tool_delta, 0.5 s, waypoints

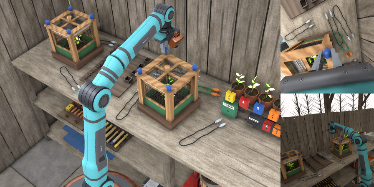R 39 1144 1545, 0 100 0, 71 0 70, 24. Base. Camera 2298, -6 69 73, 100 9 0

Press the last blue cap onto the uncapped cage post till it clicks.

R500499507500500500485 B500500500
